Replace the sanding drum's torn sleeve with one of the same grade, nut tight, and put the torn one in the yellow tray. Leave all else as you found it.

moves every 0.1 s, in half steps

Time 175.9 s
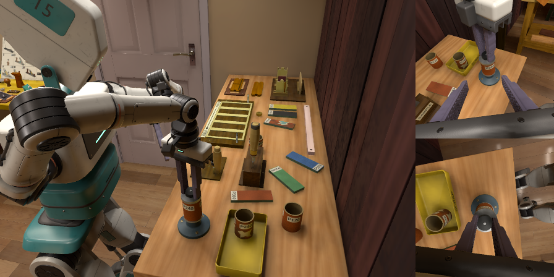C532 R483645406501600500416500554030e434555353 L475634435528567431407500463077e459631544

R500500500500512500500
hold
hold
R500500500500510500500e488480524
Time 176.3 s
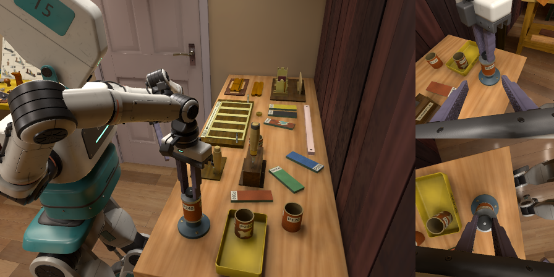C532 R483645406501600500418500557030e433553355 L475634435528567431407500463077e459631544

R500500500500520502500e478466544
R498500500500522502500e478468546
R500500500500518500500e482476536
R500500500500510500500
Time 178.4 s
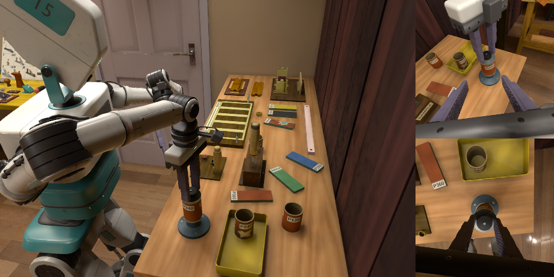C532 R483645405500600501461501408042e439565345 L475634435528567431407500463077e459631544

R500500500500410500500e508518492
R500500500500426500500
R500500500500446500500
R500500500500472500500
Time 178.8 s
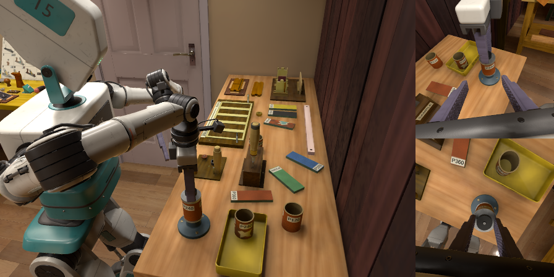C532 R483645405500600501507501400042e440568344 L475634435528567431407500463077e459631544

hold
hold
R500500500500500500460
R500500500500500500460
R500500500500500500460
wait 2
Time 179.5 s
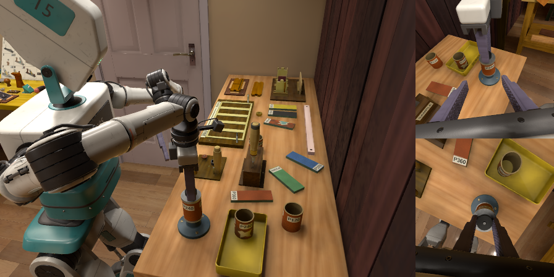C532 R483645406500600501511501401031e440569344 L475634435528567431407500463077e459631544

R500500498500500500490
R500500500500500500490
R500500500500500500490
R500500500500502500500
R500500500500506500500
R500500498500512500500
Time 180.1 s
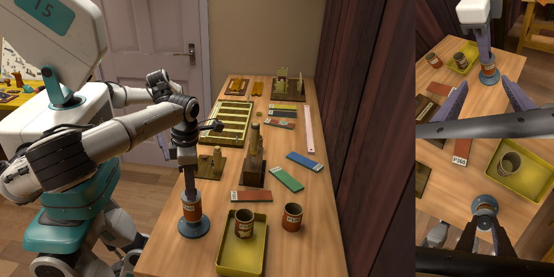C532 R483645406500600501509501400030e440569344 L475634435528567431407500463077e459631544

R500500498500518500500
R500500500500520500500
R500500500500496500500
hold
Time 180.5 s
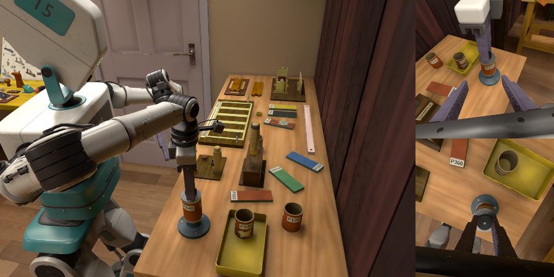C532 R483645406500600501505501400030e440568344 L475634435528567431407500463077e459631544

hold
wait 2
R500500500500508500500
R500500500500518500500
R500500500500528500500
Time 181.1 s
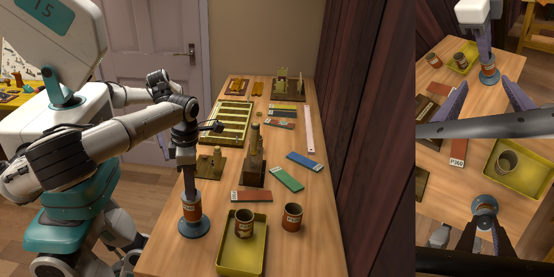C532 R483645406500600501503500400030e440568344 L475634435528567431407500463077e459631544

R500500500500532500500
R500500500500524500500
hold
hold
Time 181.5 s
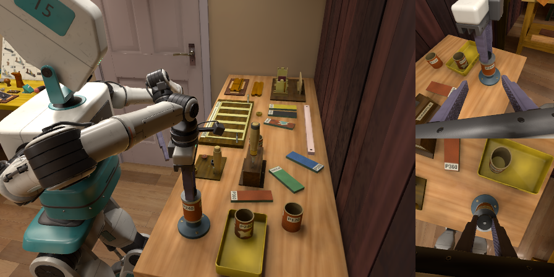C532 R483645406500600500492500400031e440568344 L475634435528567431407500463077e459631544

R500500500500508500539
hold
hold
hold
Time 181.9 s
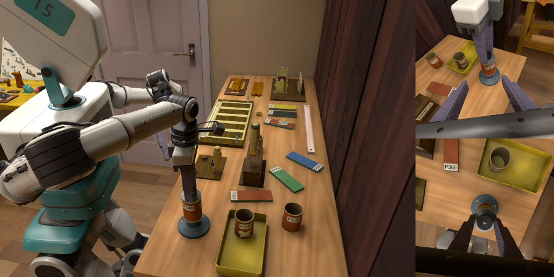C532 R483645406500600500490501401054e440568344 L475634435528567431407500463077e459631544

hold
hold
R500492500
R500476500
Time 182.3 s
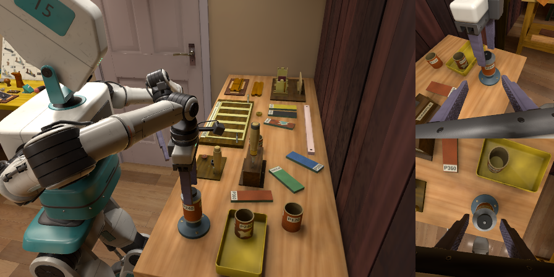C532 R483644406500600500488500401070e440567344 L475634435528567431407500463077e459631544

R502464498502500496500
R502460494504500490500
R504460480506500480500
R504460462506500474500
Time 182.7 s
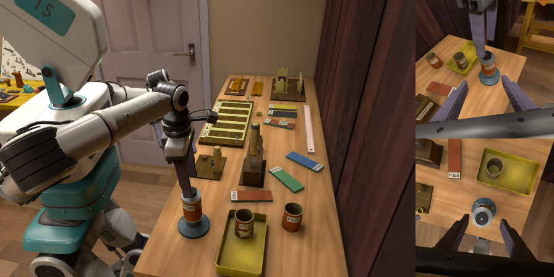C532 R483636404509600503489504401070e434565340 L475634435528567431407500463077e459631544

R504462448508500470500e428502432
R504466440510500468500
R504470440508500468500
R506472442506500470500
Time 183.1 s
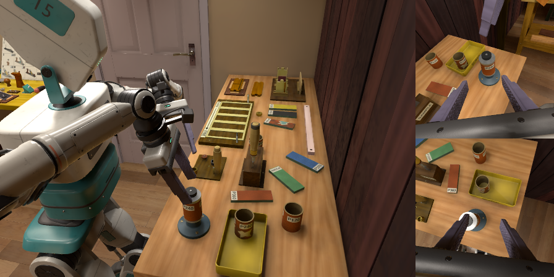C532 R484627389536593510491514401070e418569324 L475633435528567431407500463077e459631544

R506476452506500476500
R504484466504500484500
R502490482502500492500
R502496494
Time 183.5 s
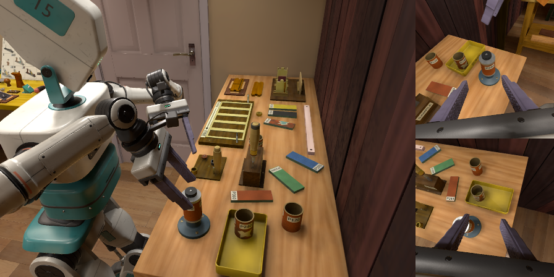C532 R485624383545588513493518402070e409576316 L475634435528567431407500463077e459631544

hold
hold
hold
hold
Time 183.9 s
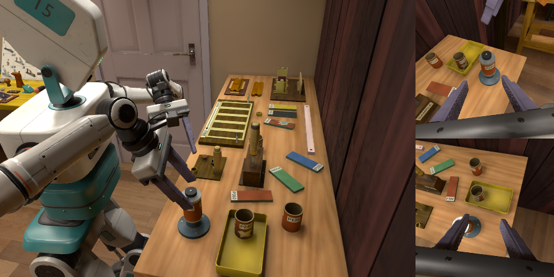C532 R485624383545588513493518402070e409576316 L475634435528567431407500463077e459631544

hold
hold
hold
hold
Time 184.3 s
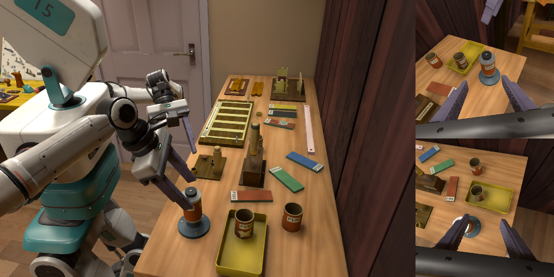C532 R485624383545588513493518402070e409576316 L475634435528567431407500463077e459631544

done
